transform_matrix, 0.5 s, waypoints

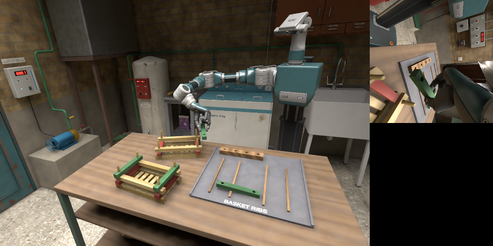R 534 -286 1014, 47 35 -81, -60 80 0, 8, tips 15 30 124, 16 62 125, 7 44 66, -10 41 59, -20 38 54. Base. Camera 1298 237 1427, -71 -60 -38, -62 78 -6
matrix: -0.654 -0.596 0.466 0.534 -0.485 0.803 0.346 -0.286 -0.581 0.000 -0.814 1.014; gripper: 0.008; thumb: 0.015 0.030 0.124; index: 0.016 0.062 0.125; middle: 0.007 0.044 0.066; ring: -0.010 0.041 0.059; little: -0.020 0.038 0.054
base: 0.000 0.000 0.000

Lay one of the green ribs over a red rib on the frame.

matrix: -0.646 -0.616 0.450 0.523 -0.504 0.788 0.355 -0.342 -0.573 0.003 -0.819 1.003; gripper: 0.000; thumb: 0.016 0.040 0.122; index: 0.017 0.052 0.122; middle: 0.007 0.044 0.065; little: -0.020 0.039 0.054
